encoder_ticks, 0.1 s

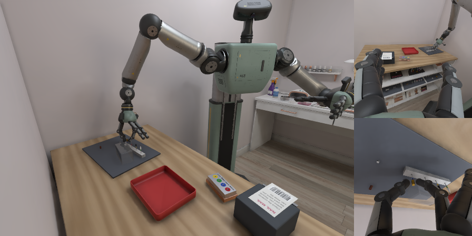R joints 151 56 91 106 47 6 42, 137 -696 55, 33 -10 -94, 48 88 8, 12, tips 0 -16 145, 23 102 129, 0 14 146, -23 102 129. L joints 27 44 -21 112 -57 31 143, 479 49 267, 0 -100 -7, -100 -1 5, 126, tips 0 76 145, 23 -74 147, 0 -74 147, -23 -74 147. Torso joints 691. Base. Camera 988 -640 453, -92 23 -33, 25 97 -1
3772,2684,3081,3256,2584,2120,2524,12,0,-16,145,23,102,129,0,14,146,-23,102,129,2355,2553,1809,3322,1403,2399,3675,126,0,76,145,23,-74,147,0,-74,147,-23,-74,147,691,0,0,2048

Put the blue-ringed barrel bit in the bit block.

3771,2685,3082,3256,2584,2120,2524,9,0,-13,145,23,103,129,0,11,146,-23,103,130,2355,2553,1809,3322,1403,2399,3675,126,0,76,145,23,-74,147,0,-74,147,-23,-74,147,691,0,0,2048
